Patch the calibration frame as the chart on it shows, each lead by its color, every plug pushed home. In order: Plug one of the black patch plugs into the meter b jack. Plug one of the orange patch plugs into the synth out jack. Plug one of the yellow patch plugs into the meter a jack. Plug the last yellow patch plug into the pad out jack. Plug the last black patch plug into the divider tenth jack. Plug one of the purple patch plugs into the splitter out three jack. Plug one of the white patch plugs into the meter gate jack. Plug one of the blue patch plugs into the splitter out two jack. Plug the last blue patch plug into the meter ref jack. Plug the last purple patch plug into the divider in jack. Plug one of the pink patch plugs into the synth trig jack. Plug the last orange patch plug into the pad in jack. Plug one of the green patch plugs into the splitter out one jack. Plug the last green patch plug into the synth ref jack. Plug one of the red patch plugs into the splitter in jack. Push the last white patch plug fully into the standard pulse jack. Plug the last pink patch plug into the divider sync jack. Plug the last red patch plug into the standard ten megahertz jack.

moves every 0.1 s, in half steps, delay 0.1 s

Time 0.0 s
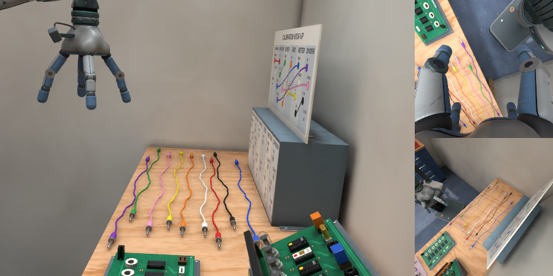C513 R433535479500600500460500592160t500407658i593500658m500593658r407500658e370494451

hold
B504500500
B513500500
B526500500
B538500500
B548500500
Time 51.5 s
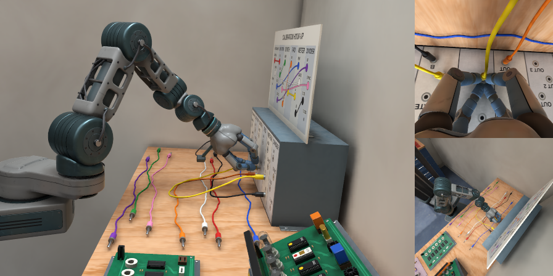C513 R543589545579560509534444575007t500482655i517500655m500509652r491500652e451503504

R521498500t500527482i461500469
hold
hold
R511496499t500524485i465500473m500474479r526500479
R506496500501500496500t500512493i481500488m500489492r510500492
R502496499t500497501i502500500m500510503r490500503
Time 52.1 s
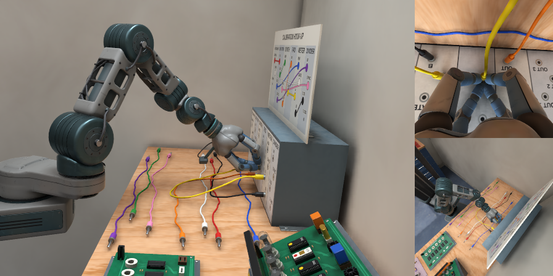C513 R544589545581559509533443575007t500483655i516500655m500509652r492500652e452504506

R498496499t500492502i510500502m500517505r482500505
R485492500t500491502i510500502m500516505r484500505
R471486499t500492502i510500502m500514505r484500506
R453480502t500497501i504500501m500509503r487500505
R438474510t500501500i500500501m500503501r496500502
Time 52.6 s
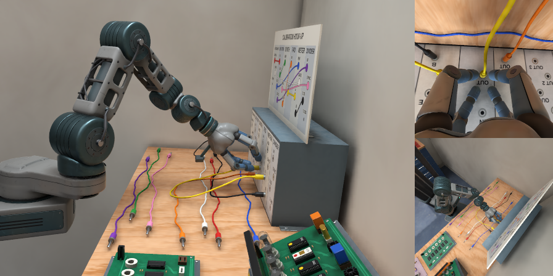C513 R540586545581557509533442575035t500472658i528500657m500526657r474500657e450503505

R424470523499498502500i498500500m500499500r501500500
R416466535499492504500m500499500
R415468553498482506500m500499500r502500499
R421472568498472506500
R436480579498462508500
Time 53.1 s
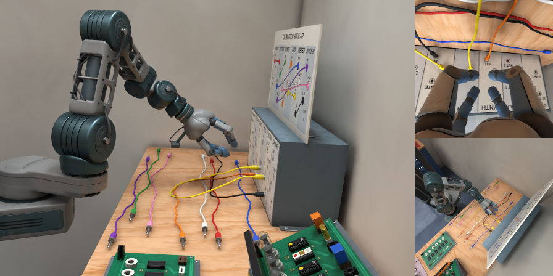C513 R519578554579560516527443578034t500473658i526500658m500527658r473500658e439497500

R451486583498456508500
R469494582498452506500
R479498581498452506500
R488504580498452506500
R494506580499452504500
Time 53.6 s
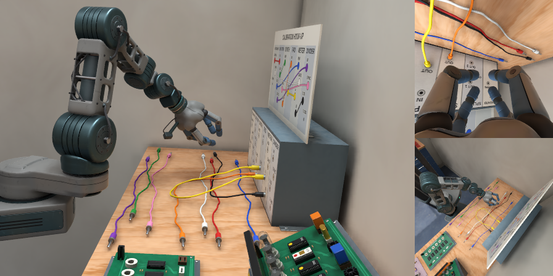C513 R508576576563564543497446584034t500473658i526500658m500526658r474500657e437496496

R501508580499452502500
R503510578499452502500
R507512580499452502500
R511516581500452500500e558536537
R515518582502452501500
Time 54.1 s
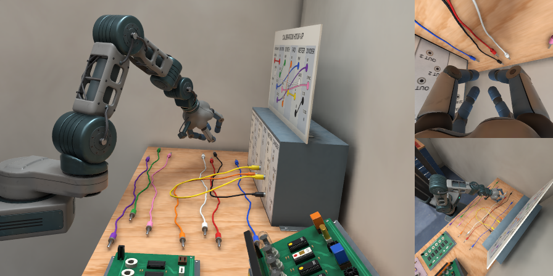C513 R508579598539566564463447577034t500473658i526500658m500526658r474500657e446499503

R517522581502452501500
R520526584502452501500
R523532589502452501500
R526536592502454501500
R528544592502460501500
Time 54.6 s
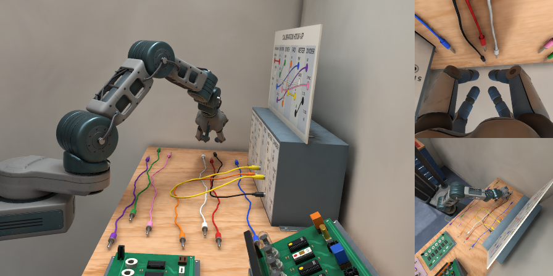C513 R512585620509566575435447555034t500473658i526500658m500526658r474500657e465513517

R523548580500470500500
R521548563500482500500
R515544540
R509540524
R503522509
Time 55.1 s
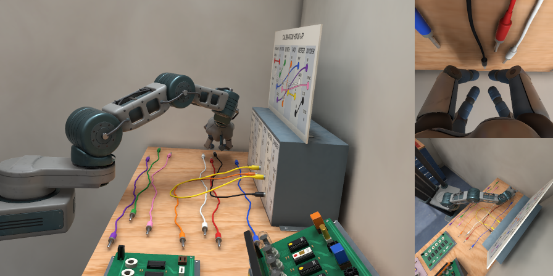C513 R516598637494566575426447541034t500473658i526500658m500526658r474500657e479535536

R501506502
hold
hold
hold
R498518506502496499500
R494536513502494499500
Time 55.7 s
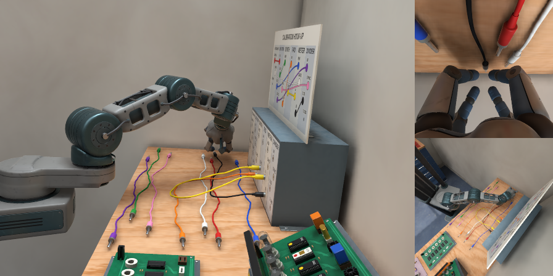C513 R516599638494566575426447541034t500473658i526500658m500526658r474500657e479537537

R493540515
R496528511500498500500
R499514504
hold
Ri502500501
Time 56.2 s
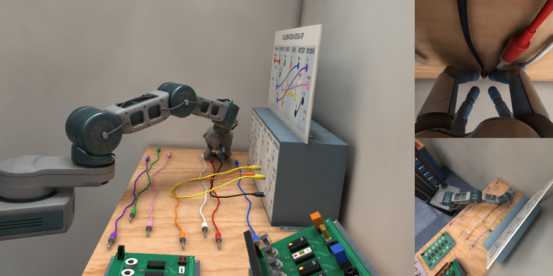C513 R516606640492565576425447538032t500475657i525500657m500526658r474500657e480543540

Rt500498501
Ri503500501
Rt500503501i497500501m500495500r505500500
Rt500504501
Rt500504500i496500500m500495500r505500500
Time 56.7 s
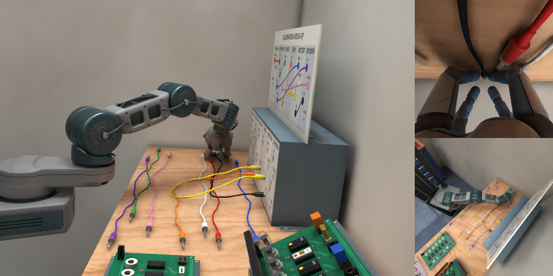C513 R516606640493565576425447538028t500477657i523500657m500524658r476500657e480543540

Rt500500501i501500500m500495500r505500500
Rt500504498i495500497m500494497r505500497
Rt500510495i485500492m500486492r514500492
Rt500516491i476500487m500478487r522500487
Rt500513493i479500489m500484491r516500491
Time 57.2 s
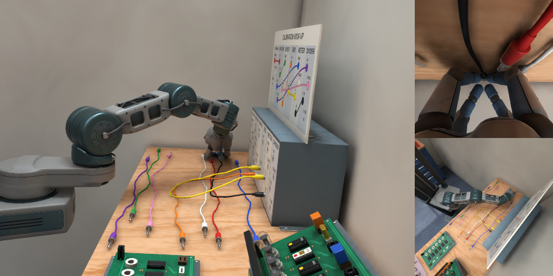C513 R515607640492565575425447539012t500481656i519500656m500512653r488500653e480543540

R500500500t500507497i488500495m500497499r503500499
Rt500505498i491500496m500501501r499500501
hold
hold
R500498500t500507497i489500495m500498499r502500499
R500492500m500497498
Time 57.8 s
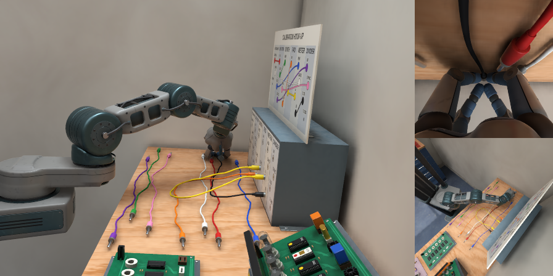C513 R515607640492565575425447539011t500481656i519500656m500512653r488500653e480543540

R500482500
R499472498
R496462486
R493454469500502500500
R494454444500508500500
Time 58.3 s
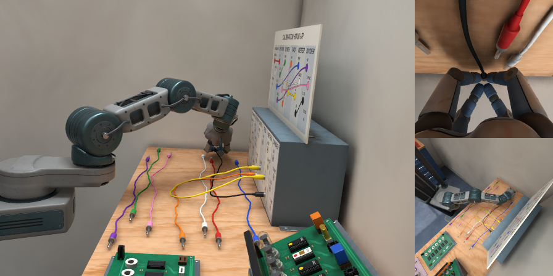C513 R515600639493565575425447539011t500481656i519500656m500511653r488500653e480539539

R495456421500516500500
R496462403498526501500
R495464392498534501500t500508496i487500494m500496498r504500498
R497470388498540499500t500510495i484500492m500494496r507500496
R499476387498544499500t500512494i481500490m500491494r509500494e431432412
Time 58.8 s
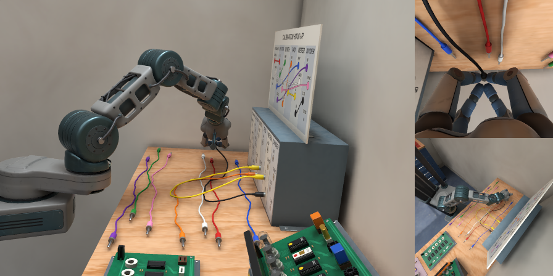C513 R514590616509565575435447554010t500481656i519500656m500511653r489500653e471519520

R502480385498544501500t500513493i479500488m500489493r511500493
R504480386498546501500t500515492i477500487m500487492r513500492
R505482389498546501500t500517491i474500484m500485490r515500490
R504486390498546501500t500516491
R506488391499546502500
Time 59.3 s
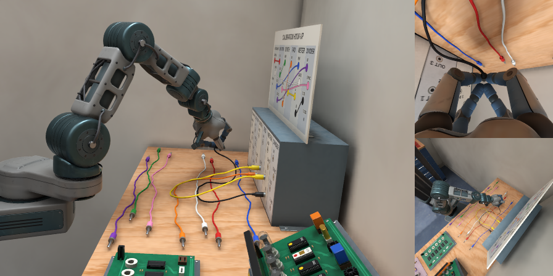C513 R516584585538566565463447576008t500482656i518500656m500509651r491500651e453503499

R506488393499548502500i475500485
R508490392498548501500
R510492392498548501500
R512494391500548500500
R513496389500546500500
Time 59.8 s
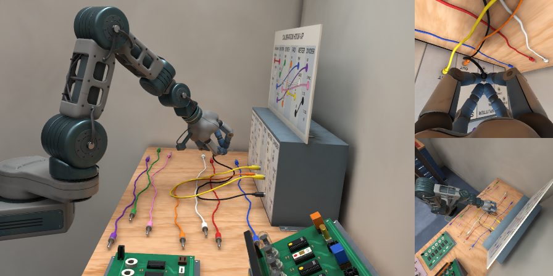C513 R519581556561566543498447585007t500482655i518500656m500509651r491500651e440496486

R515498390498546501500
R517500390498546501500
R521502391499544502500
R521506389499542502500
R525510392500538500500
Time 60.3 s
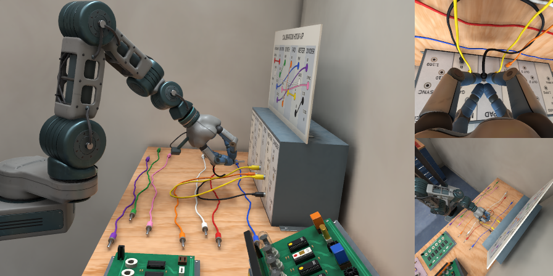C513 R523581526573567516531447579008t500482655i518500656m500509651r491500651e434495478

R529514400498530499500t500511495i482500491m500492496r508500496
R531520413498520501500t500509496i485500492m500495497r505500497
R532524428500510500500t500506498i490500495m500499500r501500500
R531528455500504500500m500499500r501500500
R527528475t500508496i488500494m500497498r503500498
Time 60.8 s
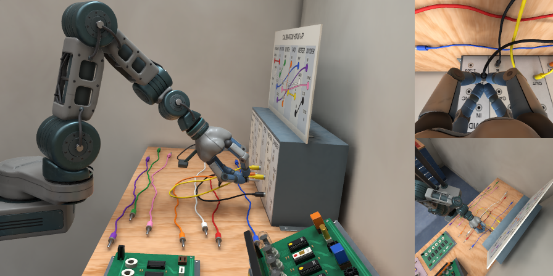C513 R531586502575567502546447571010t500481657i518500656m500511652r489500653e436495476

R517518491t500507497i490500495m500498499r502500499
hold
hold
hold
hold
hold
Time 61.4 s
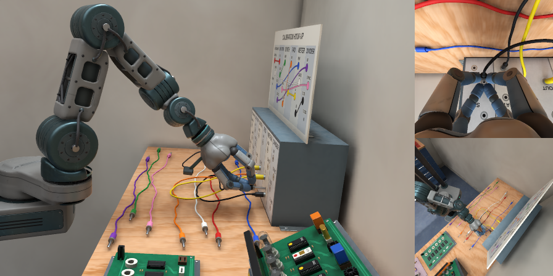C513 R534589501574567501546447571011t500481657i518500656m500511653r489500653e440496477

hold
R506498502
R512498502501500498500
R516500501e509508497
R517500499
R515498498
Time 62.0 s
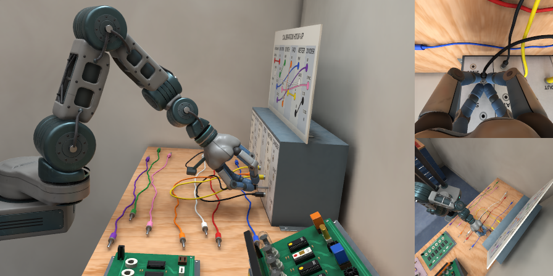C513 R537589501575566501546447571011t500481657i518500656m500511653r489500653e441497477

R516498503
R510500501
hold
hold
hold
hold
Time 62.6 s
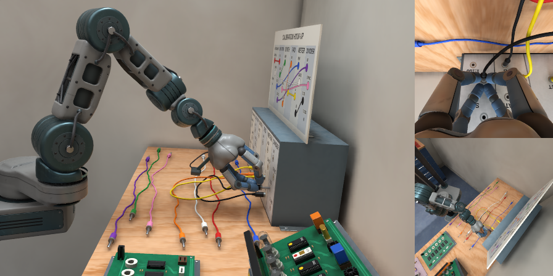C513 R539588501575566501546447571011t500481657i518500656m500511653r489500653e443498477

hold
R504500501
R506500502t500511494i484500491m500492495r508500495
R510500501t500513493i482500490m500490494r510500494
R515500500499500496500
R519500500500500492500t500515492i478500488m500487492r513500492
R521500500499498489500t500518490i474500484m500483489r517500489
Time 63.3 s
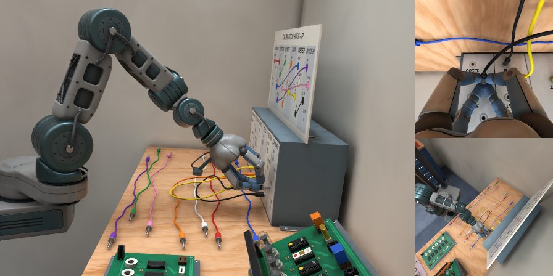C513 R541588501575566501545446571009t500481656i517500655m500510652r490500652e444498478

R521498500500500487500t500521488i470500480m500479485r521500485
R525498501500500487500t500523486i466500476m500476482r524500482
R529500501502500488500t500526483i463500472m500473478r527500478
R527498500t500527482i462500470m500472476r529500476
R519498500500500494500m500471476
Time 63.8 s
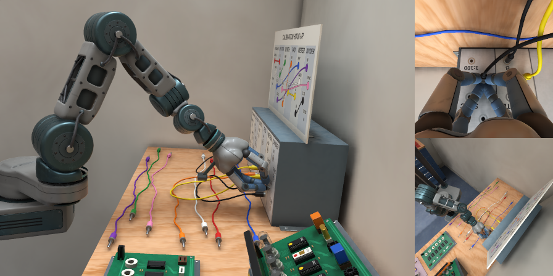C513 R544589501580559502541443571007t500482655i516500655m500508651r491500651e447500480

R516498501i463500471
hold
hold
R510498501t500524485i464500472m500472477r528500477
R506498500t500517490i473500481m500481486r519500486
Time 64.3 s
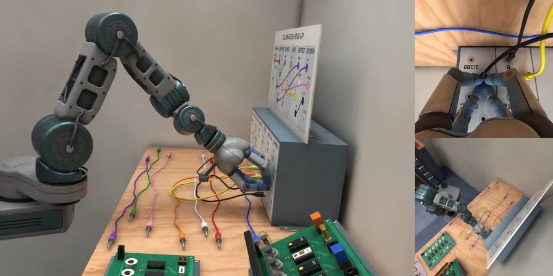C513 R545589501581559502540443572005t500484654i515500654m500508651r492500651e447500480

R502498501t500502499i493500496m500501500r499500500
R498498501t500491503i509500503m500516506r484500506
R483494501t500489504i511500504m500517506r483500506
R468488503t500490503i513500503m500515505r484500505
R451482504i508500502m500511504r488500504
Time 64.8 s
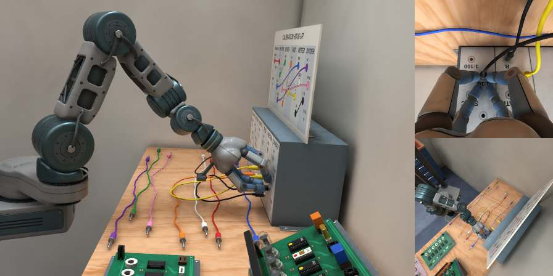C513 R542587501582557502539442571027t500475657i523500657m500521656r479500656e446499480

R434476509t500499500i502500500m500504501r496500501
R419472519499498502500t500501500i499500500m500501500
R408470528501496504500r501500500e435488461
R402472539501490504500e429496451
R399476549499484504500e437498453
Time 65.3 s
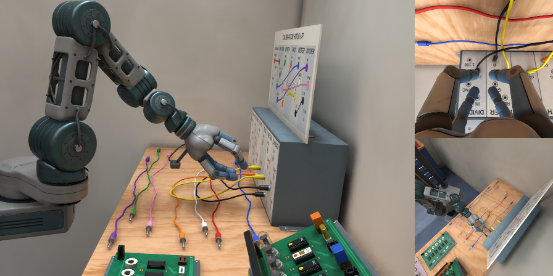C513 R523581506581558504538442572034t500473658i527500658m500526657r473500658e432495474

R400480561498476506500e445496460
R407486572498470506500e455496461
R411490577498464506500e469494465
R417494581498458506500
R423498587498454506500
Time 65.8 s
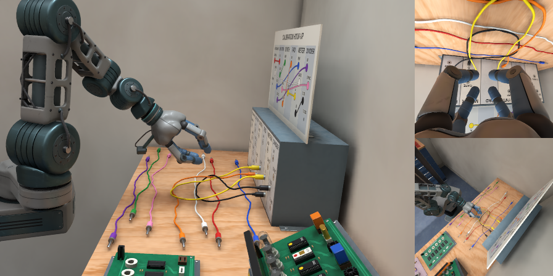C513 R498576523575562523521444580034t500473658i527500658m500526657r473500658e419494463

R425502588498452506500
R430504592498452506500
R436506591499452504500
R443510591497452503500
R446512588498452501500
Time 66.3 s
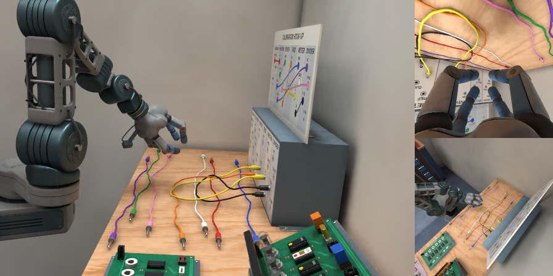C513 R479577548557565550487446583034t500473658i527500658m500526657r473500658e420494461

R450514589499450502500
R452516590499450502500
R455518593500452500500
R456522595502452501500
R458526598502452501500
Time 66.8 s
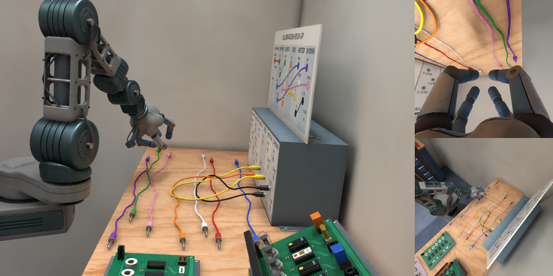C513 R465582572530566569453447571034t500473658i527500658m500526657r473500658e426494471

R459530598500452500500
R461536601500456500500
R464540598499462502500
R470544583499474502500
R478544566502484501500
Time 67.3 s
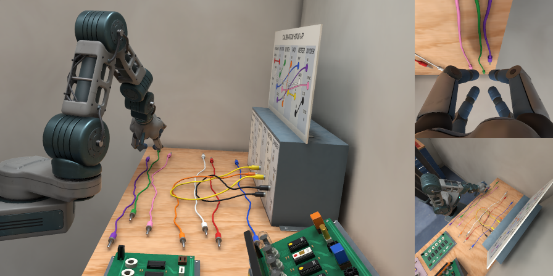C513 R454590598502566575430447548034t500473658i527500658m500526657r473500658e437498495

R485544543
R492540525
R496524511
R499510504
hold
